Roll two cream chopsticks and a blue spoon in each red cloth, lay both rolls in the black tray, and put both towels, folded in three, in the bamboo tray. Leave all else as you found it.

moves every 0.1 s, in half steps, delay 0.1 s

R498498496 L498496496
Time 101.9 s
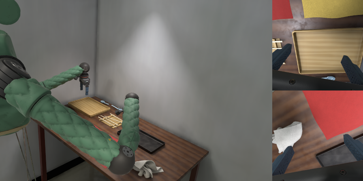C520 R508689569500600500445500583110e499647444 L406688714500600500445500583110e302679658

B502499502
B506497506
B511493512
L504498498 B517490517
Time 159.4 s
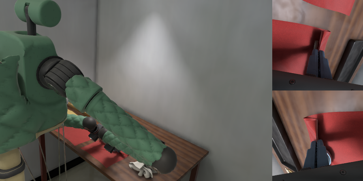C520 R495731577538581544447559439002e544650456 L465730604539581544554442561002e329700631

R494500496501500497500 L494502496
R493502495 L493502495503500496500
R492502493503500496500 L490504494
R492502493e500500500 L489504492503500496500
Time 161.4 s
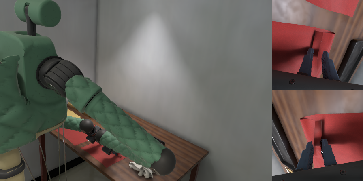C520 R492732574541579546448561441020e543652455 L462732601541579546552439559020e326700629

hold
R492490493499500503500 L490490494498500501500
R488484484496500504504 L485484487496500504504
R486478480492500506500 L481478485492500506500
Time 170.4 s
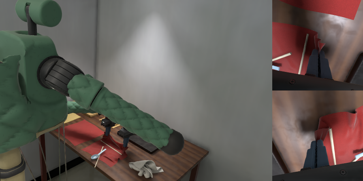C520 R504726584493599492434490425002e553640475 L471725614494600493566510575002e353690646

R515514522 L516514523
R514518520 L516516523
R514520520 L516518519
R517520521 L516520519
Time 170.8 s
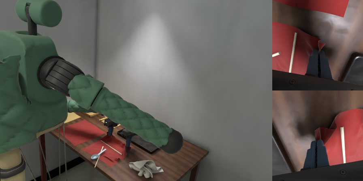C520 R509729589493599492434490425002e553641479 L475729619493599492565510575002e355688648

R516518519501500497500 L514518520
R512514516 L513514518501500497500
R509510513502500499500 L509510513
R505506511502500499500 L504506509502500499500
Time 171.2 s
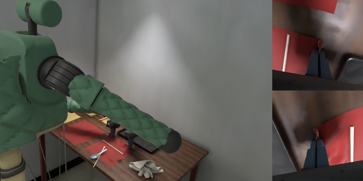C520 R513734594494600492434490425002e552643482 L479734623494600492565510575002e358688648

L502502504
hold
hold
hold
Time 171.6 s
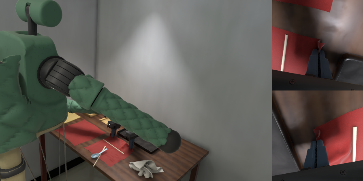C520 R514735595494600493434491425002e552644483 L480735624494600493566509575002e358688648

hold
R498498501500500500514 L498498501500500500514
hold
hold
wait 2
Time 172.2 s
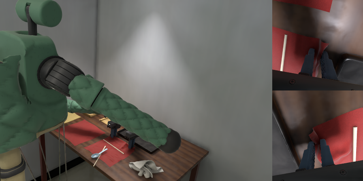C520 R514735595494600493434491425016e552644483 L480735625494600493566509575016e358688648

hold
hold
R497496499
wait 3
R497480499501502497500 L497478499503496496500
R497462499504504496500 L497460499504492496500
R499454498506506495500 L497454499505486497500
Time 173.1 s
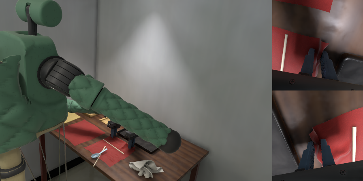C520 R514734595495600494434492426016e552643483 L480733625495600494565508576016e358688648

R500454496506508495500e510480493 L497454499507482496503
R502466490503510496500e508484494 L496466493504478496500
R505476487501514497500 L495476489503472496500
R506482481500516500500 L492484484503472496500
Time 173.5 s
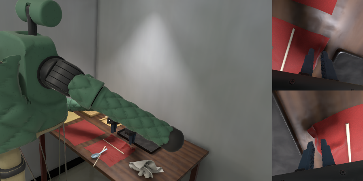C520 R514725594498600498429497429016e554639479 L480724624499600498554503584019e357688648

R507484474500518500500 L488486477503472496500
R506488468501518497500 L487486469503472496500
R506488466501516497500 L486488467504472498504
R508490462502516499500 L487488464504472498500
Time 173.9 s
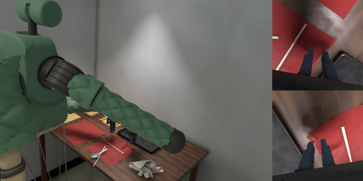C520 R516722589499600498421498439016e554637473 L478722619502600500534500594019e355692643

R508490462502516499500 L487490460503470496500
R506492462499516498500 L487492460503470496500
R504492462499516498500 L485494461503472496503
R502492463500516500500 L485494461503472496500
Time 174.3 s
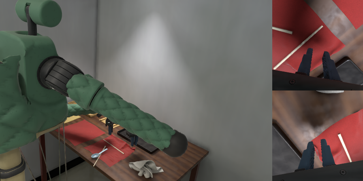C520 R518721581499600499414499449016e554635464 L475720611504600502513497599023e354697635

R498492465502518499500 L487496460504472498500
R497492468501520497500 L489498463503470496500
R495494471500520500500 L489500468501470497500
R493494472500520500500 L490498467500472496500
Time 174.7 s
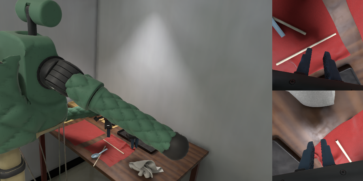C520 R518719573500600500408500462016e553633456 L473719602505600505490495599026e352702626

R491492473500522500500 L492498466500472496500
R490492471500524500500 L489500465500472496500
R492494470500522500500 L489502465500472496500
R489494470500522500500 L491504464501472497500
